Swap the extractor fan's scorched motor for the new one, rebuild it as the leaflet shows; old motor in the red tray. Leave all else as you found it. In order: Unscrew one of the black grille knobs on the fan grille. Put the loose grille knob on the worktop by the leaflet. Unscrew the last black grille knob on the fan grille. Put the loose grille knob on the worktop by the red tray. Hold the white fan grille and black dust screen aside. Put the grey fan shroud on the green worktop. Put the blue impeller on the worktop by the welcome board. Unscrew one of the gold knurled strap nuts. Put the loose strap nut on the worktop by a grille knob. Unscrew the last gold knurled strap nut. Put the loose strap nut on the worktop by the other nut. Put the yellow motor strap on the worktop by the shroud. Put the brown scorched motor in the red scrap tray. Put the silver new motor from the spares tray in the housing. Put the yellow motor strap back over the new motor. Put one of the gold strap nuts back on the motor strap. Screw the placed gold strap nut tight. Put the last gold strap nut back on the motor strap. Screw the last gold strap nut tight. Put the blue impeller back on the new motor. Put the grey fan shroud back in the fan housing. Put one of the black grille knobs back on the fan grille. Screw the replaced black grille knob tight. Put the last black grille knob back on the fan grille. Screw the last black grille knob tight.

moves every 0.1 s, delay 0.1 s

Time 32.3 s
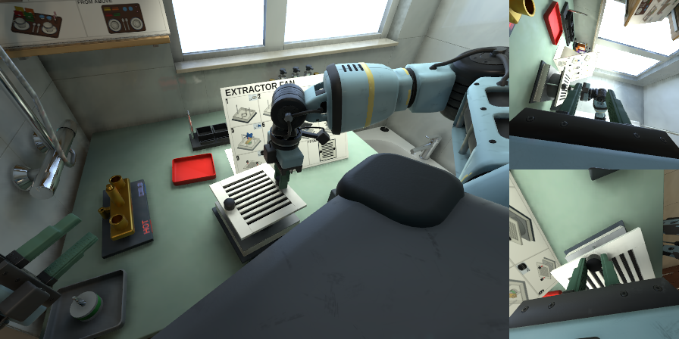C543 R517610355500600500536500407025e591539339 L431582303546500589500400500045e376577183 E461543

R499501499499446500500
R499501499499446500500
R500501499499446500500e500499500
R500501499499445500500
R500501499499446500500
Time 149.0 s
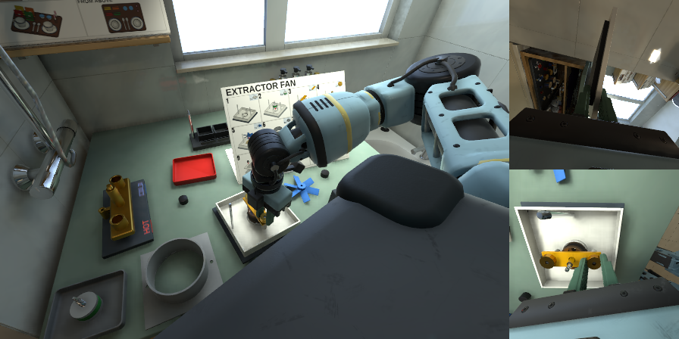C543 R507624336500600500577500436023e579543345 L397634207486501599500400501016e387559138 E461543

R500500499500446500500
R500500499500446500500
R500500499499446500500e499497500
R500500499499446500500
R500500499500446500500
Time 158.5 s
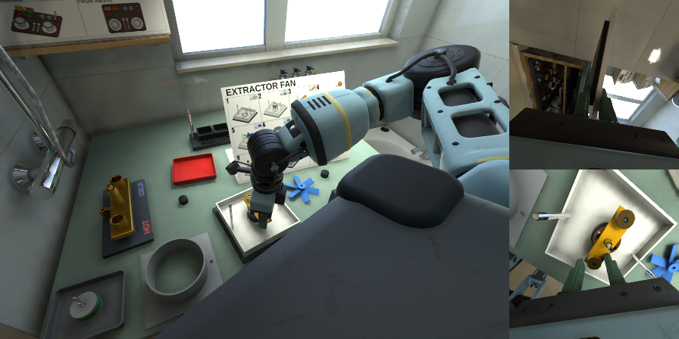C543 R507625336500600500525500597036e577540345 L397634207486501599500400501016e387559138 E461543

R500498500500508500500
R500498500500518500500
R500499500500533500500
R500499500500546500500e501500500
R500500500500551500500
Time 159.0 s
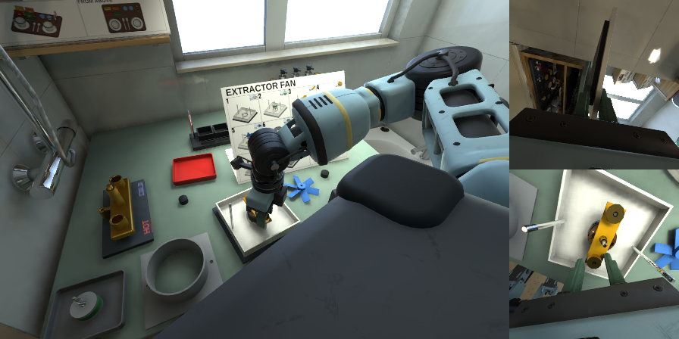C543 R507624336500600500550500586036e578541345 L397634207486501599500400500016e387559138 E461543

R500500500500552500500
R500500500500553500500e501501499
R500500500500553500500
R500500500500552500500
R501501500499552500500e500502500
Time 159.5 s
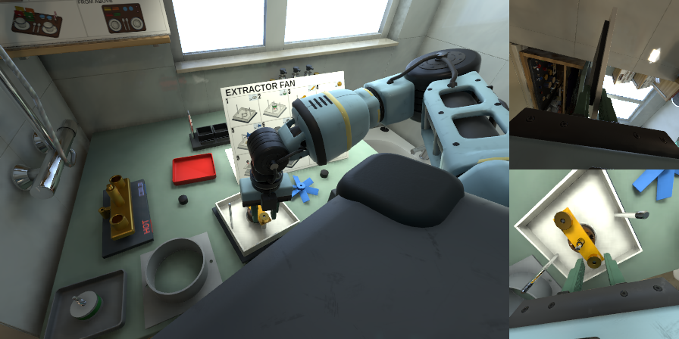C543 R506624337500600500600500508036e578542345 L396634207486500599500400500016e387559138 E461543

R500500500500553500500
R500500500500553500500
R500500500500552500500
R500500500500552500500e500501500
R500500500500553500500
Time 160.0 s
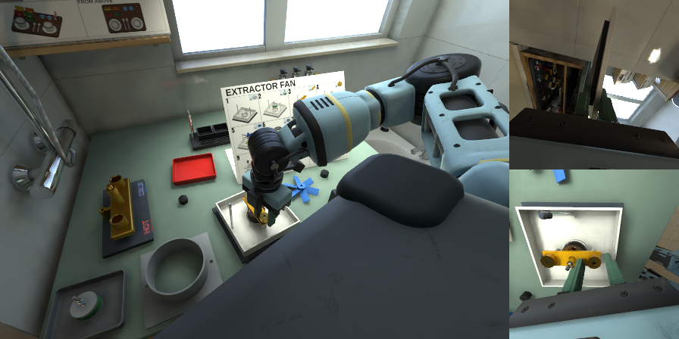C543 R507624337500600500562500422036e579543345 L397634207486501599500400500016e387559138 E461543

R500500500500553500500
R500500500500552500500e500501500
R500500500500553499500
R500500499500553500500
R500500499500552500500
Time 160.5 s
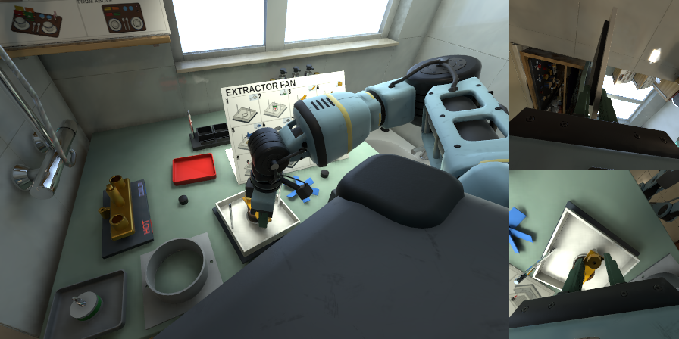C543 R507624337500600500470500405036e579544345 L397634207486501599500400501016e387559138 E461543

R500500500500552500500e500500500
R500500500500553500500
R500500500500553500500
R501501500500553499500
R500500501500553500500e500500500
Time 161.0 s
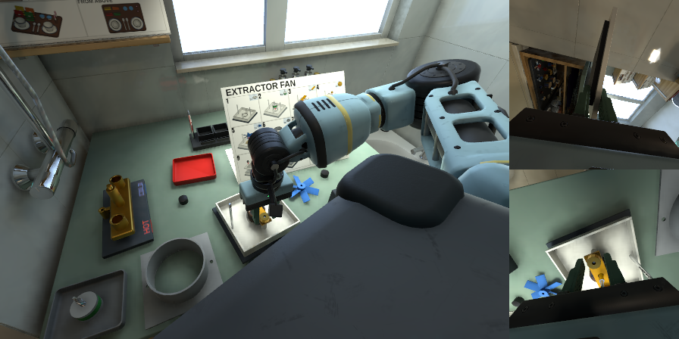C543 R507624336500600500404500472036e580545345 L397634207486501599500400500016e387559138 E461543

R500500500500552500500
R500500500500552500500
R500500500500549500500
R500500500500531500500
Re499497500
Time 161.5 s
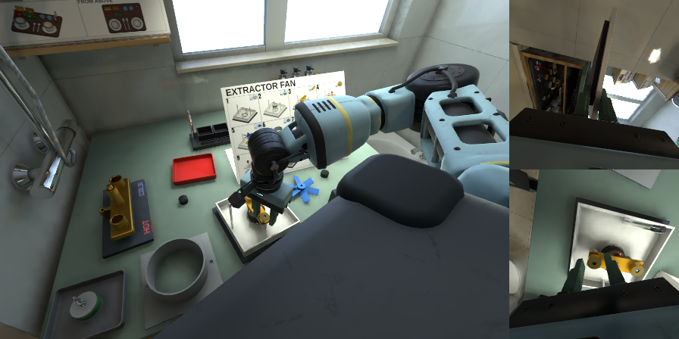C543 R507624337500600500422500562036e580547345 L397634207486501599500400501016e387559138 E461543

hold
R500500500500500500464
hold
hold
L500499500
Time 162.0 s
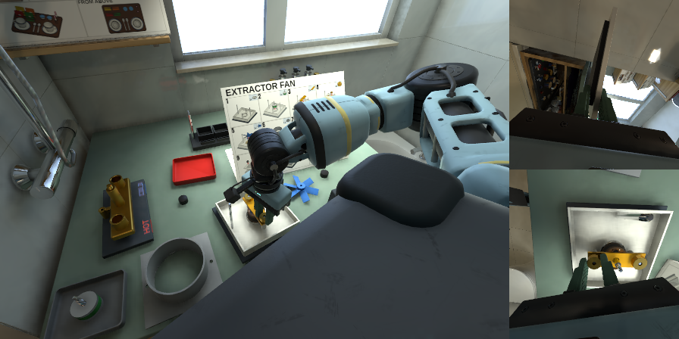C543 R506624337500600500429500570023e580546345 L397634207486501599500400501016e387559138 E461543

R501499500500496500500
R501499500500477500500
R501499500500457500500
R500499500500448500500
R500499500500446500500e498496501
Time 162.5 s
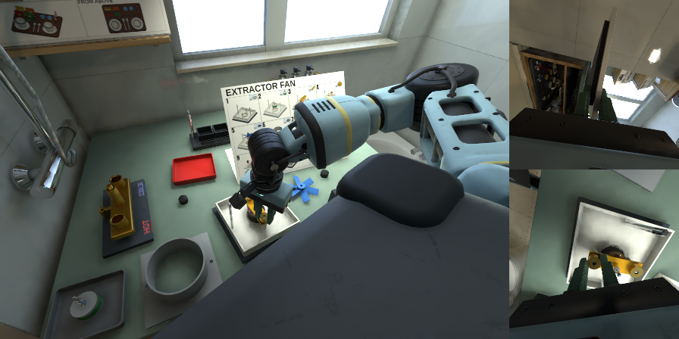C543 R507624337499600500410499544023e580547345 L397634207486501599500400501016e387559138 E461543

R500499500500446500500
R500499500500446500500
R500500500500446500500e499496500
R500500500500446500500
R500500500500446500500
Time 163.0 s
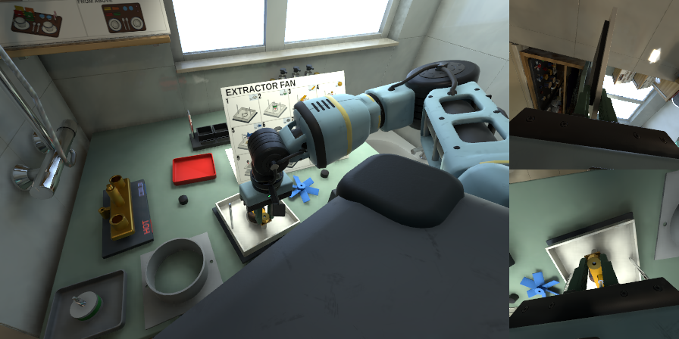C543 R507624337500600500415500448023e579545345 L397634207486500599500400500016e387559138 E461543

R500500500500446500500
R500500500500446501500e499496500
R500500500500446501500
R500500500500445500500
R500500500500445500500
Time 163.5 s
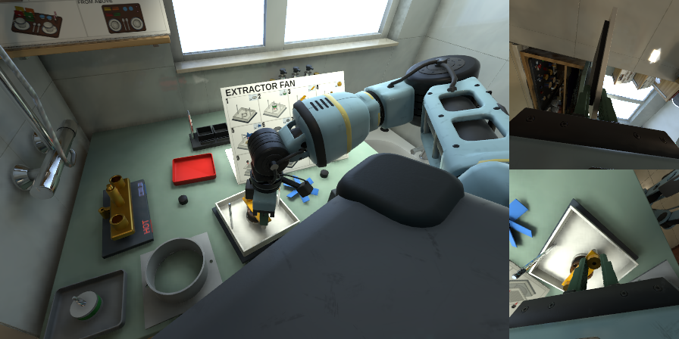C543 R507624337500600500499500400023e579544345 L397634207486501599500400501016e387559138 E461543

R500500500500446500500e498496501
R500500499500447500500
R500500499500446500500
R500500499499445500500
R500500499500446500500e498496500
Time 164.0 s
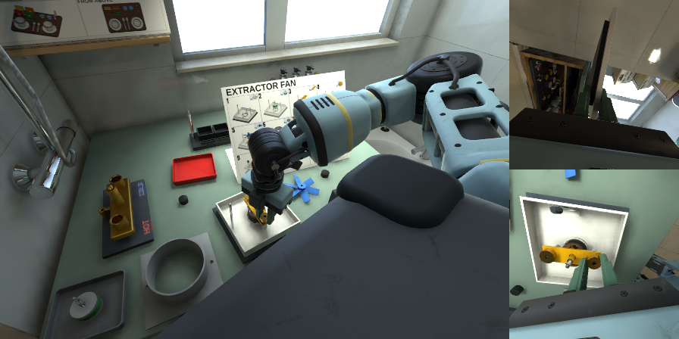C543 R507624336500600500584500446023e579542345 L397634207486501599500400501016e388559137 E461543

R500500499500446500500
R500500499499446500500
R500500499499446500500e499497500
R500500499500445500500
R500500499500445500500
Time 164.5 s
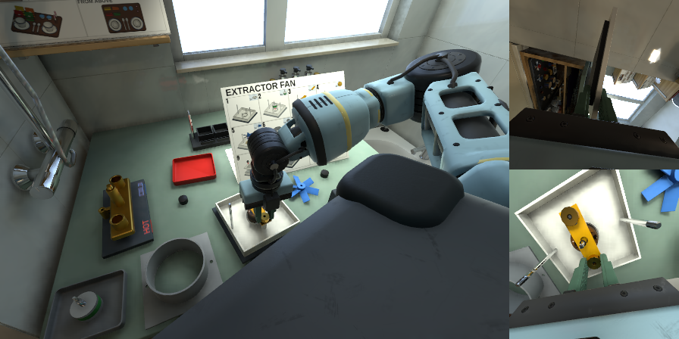C543 R507624337500600500591500542023e578541345 L397634207486501599500400501016e387559138 E461543

R501500499500446500500e499497500
R501500499500450500500
R501500499500468500500
hold
hold
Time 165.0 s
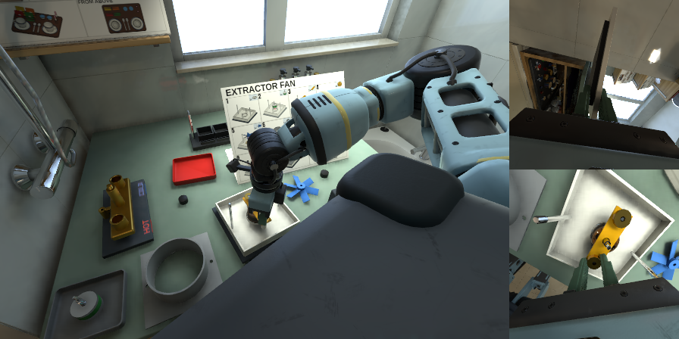C543 R506624337500600500526500596023e578540345 L397634207486501599500400501016e387559138 E461543

hold
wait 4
R501500499499500500513
hold
hold
R500500501
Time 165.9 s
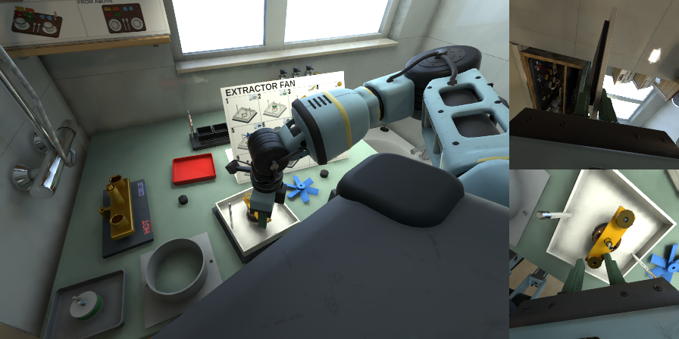C543 R507624337500600499524501597036e578540345 L396634207486501599500400501016e387559138 E461543

R500500501501507500500
R500500501500527500500
R500500500500545500500e499500500
R500500500500553499500
R500500500500554499500
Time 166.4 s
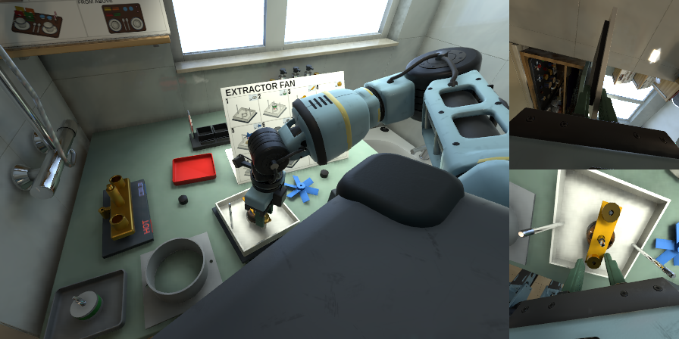C543 R507624337500600500557500582036e578541345 L396634207486501599500400501016e387559138 E461543

R500500500500554500500
R500500500500554500500e501501500
R500500500500554500500
R500500500500554500500
R500500500500554500500e501502500
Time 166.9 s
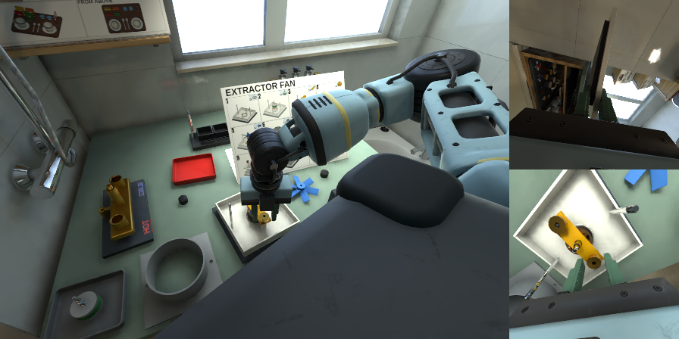C543 R507624337500600500600500495036e578542345 L397634207486501599500400501016e387559138 E461543

R500500500500554500500
R500500500500554500500
R500500500500554500500e501502499
R500500500500555500500
R500500500500554500500
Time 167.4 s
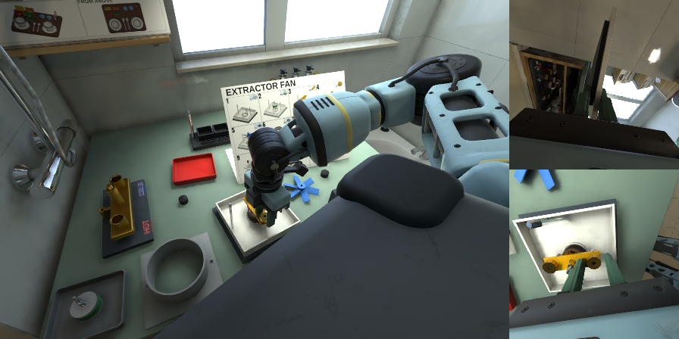C543 R507624337500600500549500413036e579543345 L397634207486500599500400500016e387559138 E461543

R501501500500553499500e500501501
R500500500500554500500
R499500500500554500500
R500500500500554500500e500501500
R500500500500554500500
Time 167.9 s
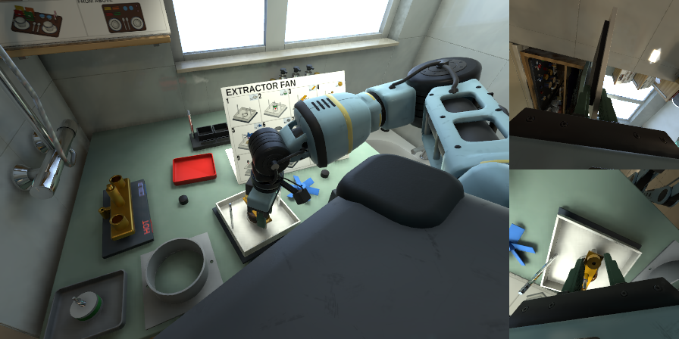C543 R507624336500600500453500412036e580545345 L397634207486501599500400501016e387559138 E461543

R500500499500554500500
R501500500500554499500e500500500
R501500500500554499500
R499500500500554500500
R500501500500554500500
